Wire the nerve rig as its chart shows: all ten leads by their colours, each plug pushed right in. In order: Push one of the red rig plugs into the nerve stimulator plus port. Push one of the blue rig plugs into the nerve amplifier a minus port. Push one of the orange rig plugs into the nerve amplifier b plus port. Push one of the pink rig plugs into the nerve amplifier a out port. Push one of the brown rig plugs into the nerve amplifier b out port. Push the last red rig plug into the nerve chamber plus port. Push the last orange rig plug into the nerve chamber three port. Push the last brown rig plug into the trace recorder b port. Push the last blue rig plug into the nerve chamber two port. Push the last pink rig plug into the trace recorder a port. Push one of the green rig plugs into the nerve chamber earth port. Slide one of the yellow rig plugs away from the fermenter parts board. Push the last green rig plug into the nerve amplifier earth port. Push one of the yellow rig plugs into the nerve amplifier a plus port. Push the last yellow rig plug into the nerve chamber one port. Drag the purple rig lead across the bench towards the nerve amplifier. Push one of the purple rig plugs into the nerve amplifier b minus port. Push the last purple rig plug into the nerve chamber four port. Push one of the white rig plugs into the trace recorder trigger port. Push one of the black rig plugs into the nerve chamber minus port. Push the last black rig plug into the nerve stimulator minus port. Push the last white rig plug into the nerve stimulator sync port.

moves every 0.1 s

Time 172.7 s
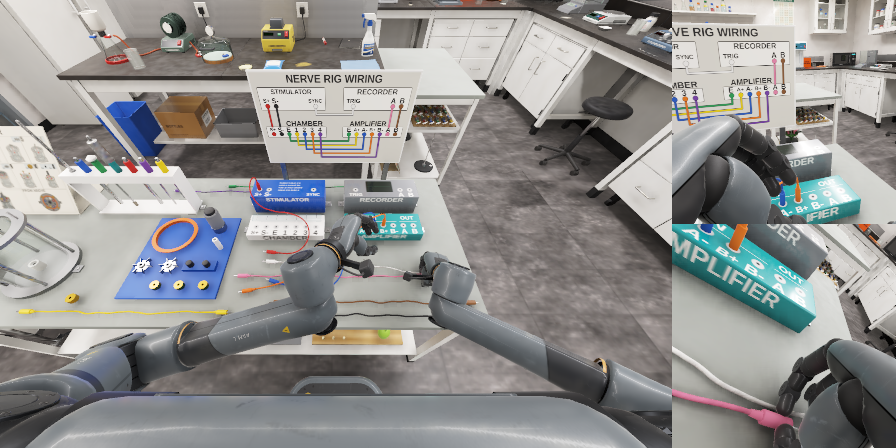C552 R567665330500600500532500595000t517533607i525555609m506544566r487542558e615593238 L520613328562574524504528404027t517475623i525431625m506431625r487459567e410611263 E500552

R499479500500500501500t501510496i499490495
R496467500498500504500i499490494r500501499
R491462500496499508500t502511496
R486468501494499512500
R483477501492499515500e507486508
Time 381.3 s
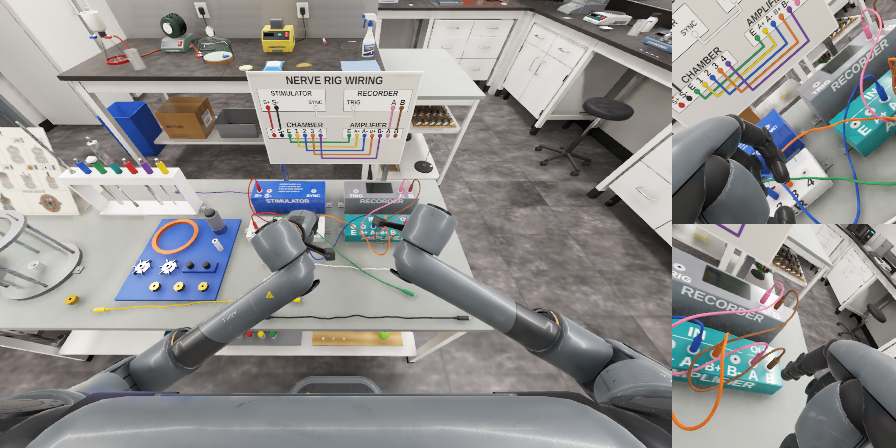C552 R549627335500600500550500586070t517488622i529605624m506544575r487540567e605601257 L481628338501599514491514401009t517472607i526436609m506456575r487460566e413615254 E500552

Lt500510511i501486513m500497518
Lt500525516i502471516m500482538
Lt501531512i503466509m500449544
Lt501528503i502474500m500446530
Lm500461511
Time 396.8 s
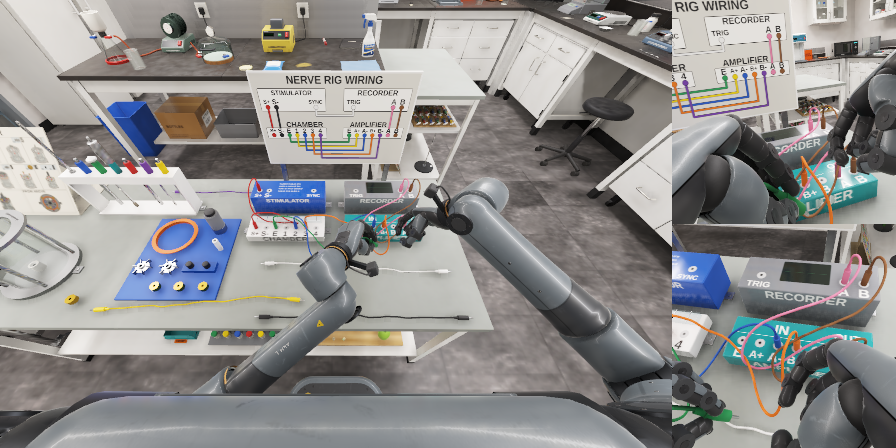C552 R543627337446579470512543589009t518528608i526564609m506543575r487540567e610597251 L521629337554581524500528404000t515461622i524443625m506445623r487458557e434624242 E500552

R519502503508503484500 L495499530499506516500e497492547
R519501503508502484500 L495499529499506516500e499490544
R519502503507502484500 L495499529500505516500e500488542
R519502503508503484500 L495499529500505516500
R519502502508503485500 L495499529499506516500
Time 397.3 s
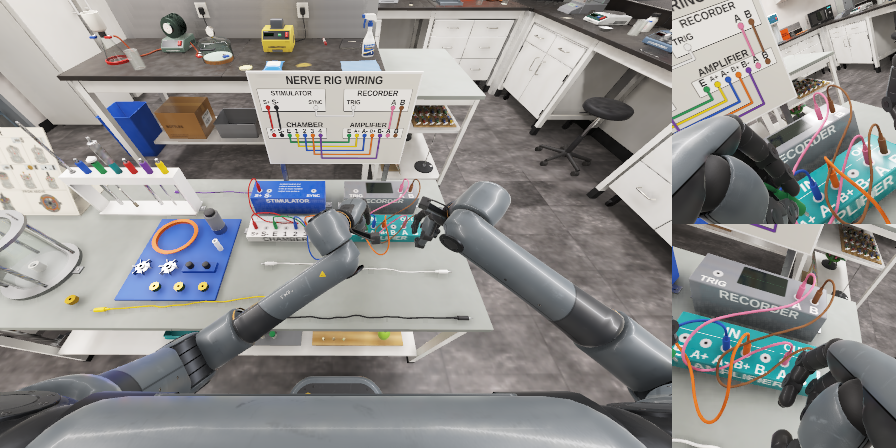C552 R555629340471595485527523593009t518528608i526564609m506543575r487540567e614593249 L518629353530594518483524404000t515461622i524443625m506445623r487458557e433618266 E500552

R519502502508502485500 L494500530499506516500
R519502503508502484500 L495501530500505516500
R517502503507502485500 L496507527500505514500
R514502502505502488500 L497521522500504512500
R509501501504501492500 L497530516500503508500
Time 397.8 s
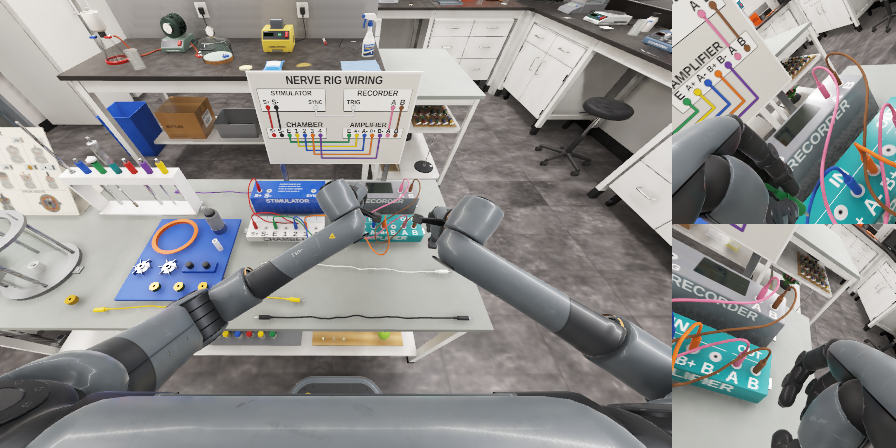C552 R565630341497600498535503594009t518528608i526564609m506543575r487540567e616591248 L515633368505599515468516407000t515461622i524443625m506445623r487458557e436610282 E500552

R504500500 L498529507500502504500
L499522501
L500511499
hold
hold
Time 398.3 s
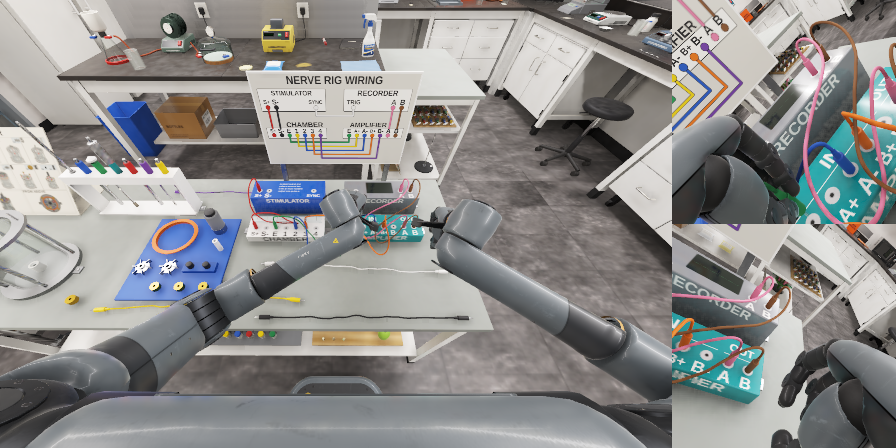C552 R566630342500600500535500594009t518528608i526564609m506543575r487540567e616590248 L514643370502599515466514407000t515461622i524443625m506445623r487458557e437610281 E500552

hold
L499501499
L497502497
L497504498
L498505500
L499506501
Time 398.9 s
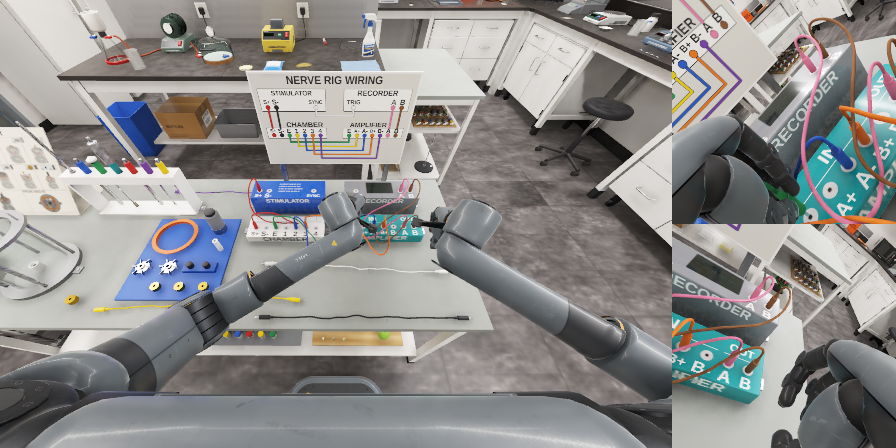C552 R566630342500600500535500594009t518528608i526564609m506543575r487540567e616591248 L513644369502599515466515407000t515461622i524443625m506445623r487458557e437611280 E500552

L500506501
L500505501
R500500500 L500505500
L499505499
hold
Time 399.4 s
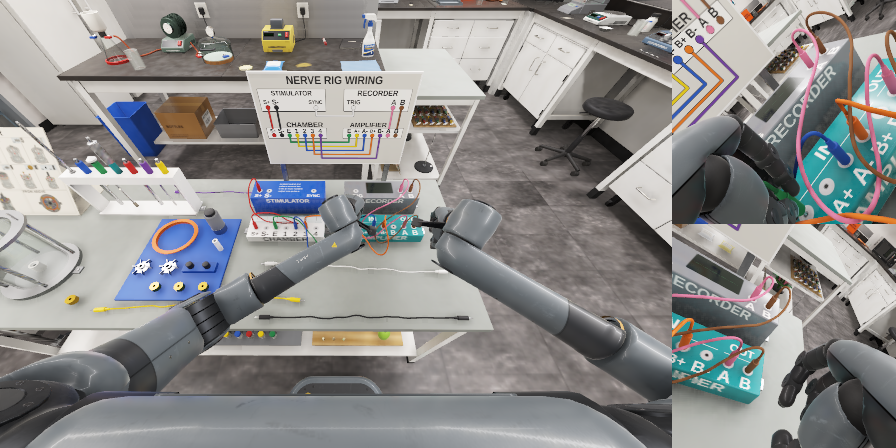C552 R566630342500600500535500594009t518528608i526564609m506543575r487540567e616591248 L513647369502599515466515407000t515461622i524443625m506445623r487458557e437611280 E500552

hold
hold
L499505499
L499508499
L498510498
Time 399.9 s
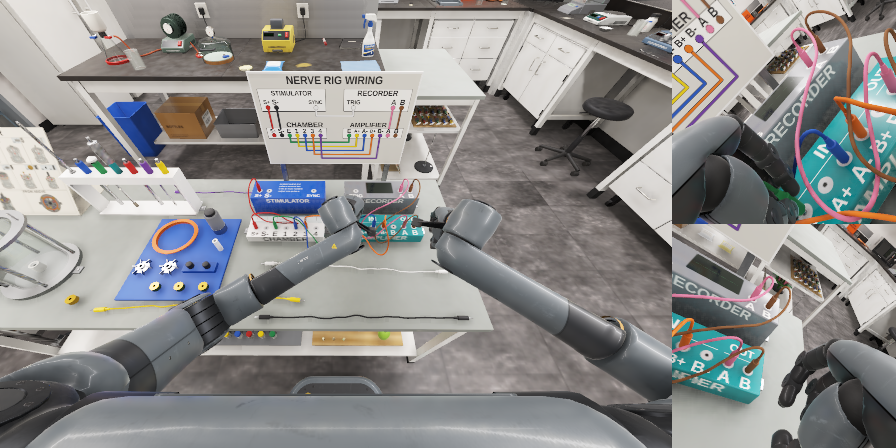C552 R566630342500600500535500594009t518528608i526564609m506543575r487540567e616591248 L513648369502599515466515407000t515461622i524443625m506445623r487458557e437611280 E500552

L498511498
L498513498
L497515498
L497516498
L497517498
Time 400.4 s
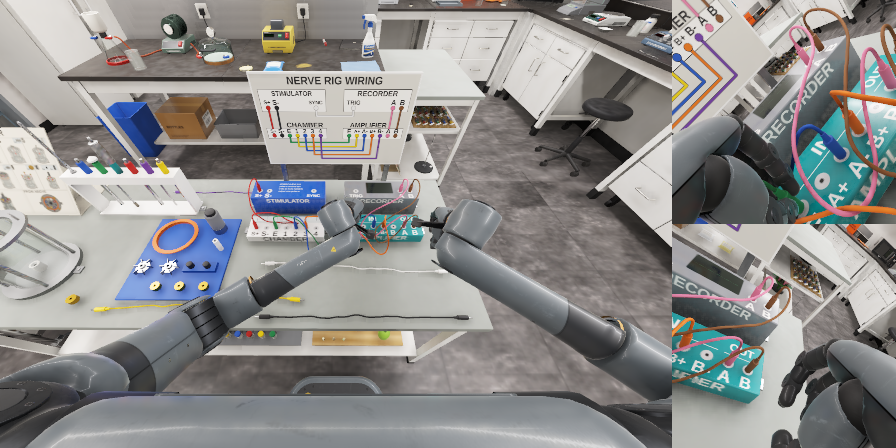C552 R566630342500600500535500594009t518528608i526564609m506543575r487540567e616591248 L513649370503599516466516407000t515460621i524442625m506445623r487458557e437612279 E500552

L498517499e498501499
L498516499e499500500
Le500501499
hold
hold
hold
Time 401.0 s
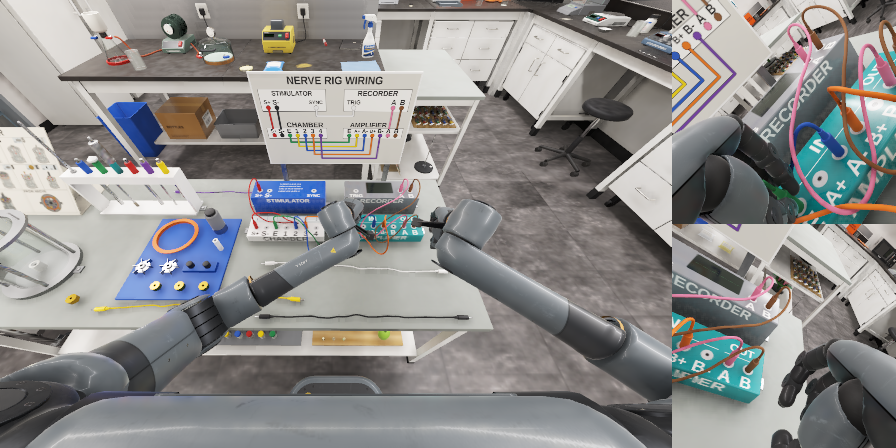C552 R566630342500600500535500594009t518528608i526564609m506543575r487540567e616591249 L513650370503599517466517408000t515459621i524442625m506445623r487458557e436612280 E500552

L498509499t504481492i499515495m500510496r500499500
R500501502 L498503499t503494498i500505498m500500499r500501504
L498502499t502510502i501494499m500491501r500500507
R498500500 L498501499t501516502i501489500m500487501r500502509
R489501496500501500500e498502505 L499491499500500500500t500517502i501490500m500487502r500501505
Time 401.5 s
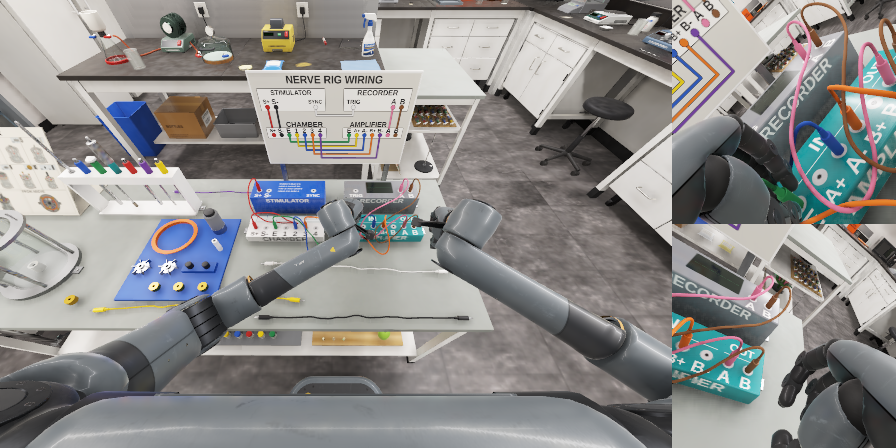C552 R566630342500600500535500594009t518528608i526564609m506543575r487540567e616591248 L512649368502599515466515407008t517463622i525438625m506440623r487459562e436611279 E500552

R479503493 L499477499t500509501i501492500r500501503
R467506489500501500500 L492465497501500499500m500498500
R457509486500502500500 L481459493i500500499m500501500
R452510485 L468464487t500499500i500502500
R452509485500502500500 L458473482499499501500e466497487
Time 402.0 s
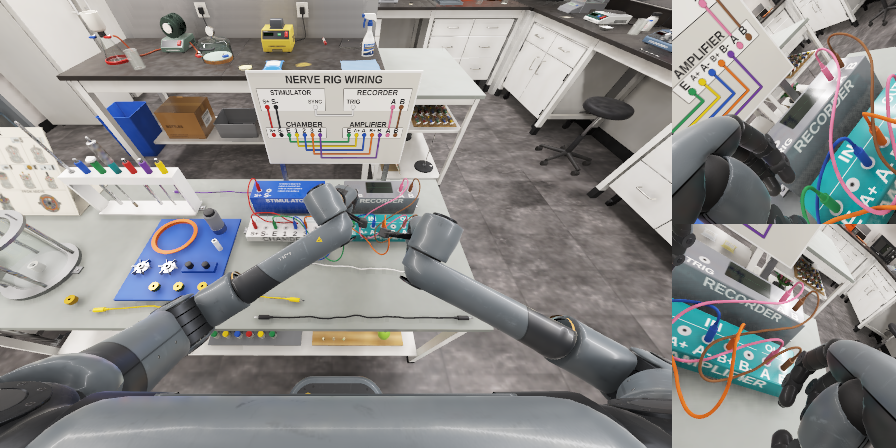C552 R550633336500600500537500593009t518528608i526564609m506543575r487540567e607599254 L507634366503599516466517407029t517476624i526430624m506431625r487460567e428611278 E500552

R452509484 L452480481
R452510484500501500500e470519517 L449484483499497500500i500501500
R453510485500502500500e468519517 L448490486499495500500
R453509485e465518515 L447494489499494500500
R452509485499502501500e463516512 L445495490499493500500
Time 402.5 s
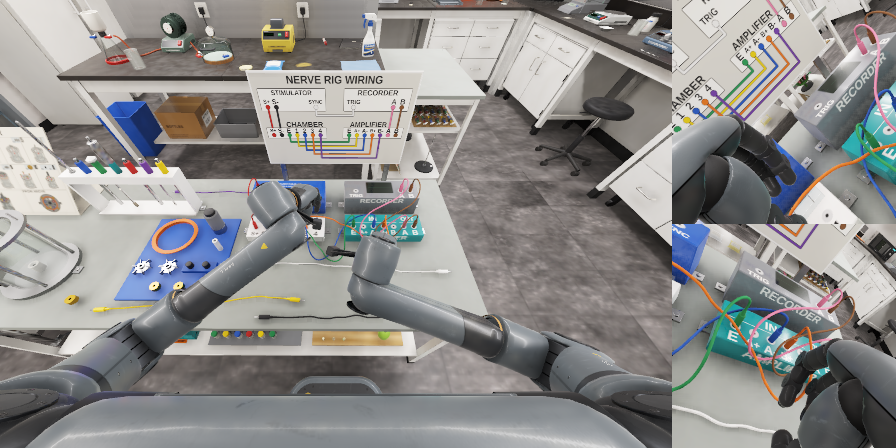C552 R522639327501600500541500591009t518528608i526564609m506543575r487540567e590610263 L478625357502599516472516405027t517475624i526431625m506431625r487460567e410609266 E500552

R452510484e462514511 L445496490500492499500
R453510484500501500500e461512509 L446497490500492499500
R453509485500502500500e460511508 L446497490500492500500
R453509485e458508506 L446496491500492500500
R452510485500501500500e458506504 L446497491500492499500
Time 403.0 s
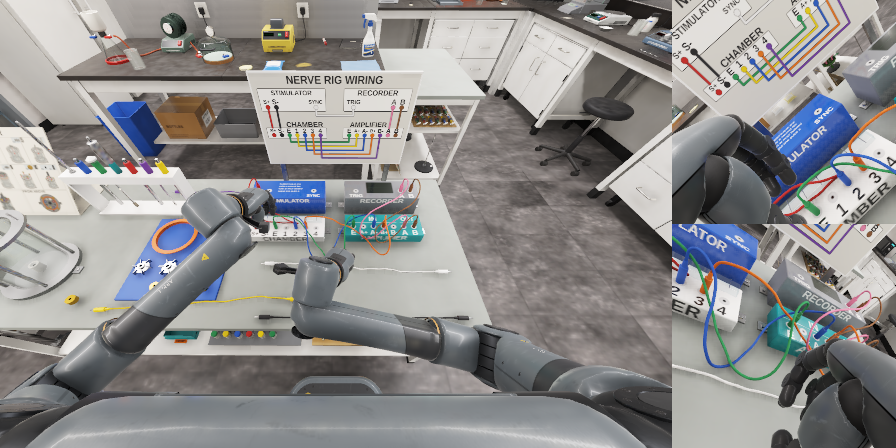C552 R496644319500600500544500590009t518528608i526564609m506543575r487540567e569617268 L448622352501599517487517402027t517475624i526431625m506431625r487460567e396605248 E500552

R452510484500501500500e458504502 L446497490500492499500
R454512484500502501500e460503500 L448497490501492500500
R462521487 L458497493500493500500
R471530490 L470498495500495500500
R485532495 L485499498
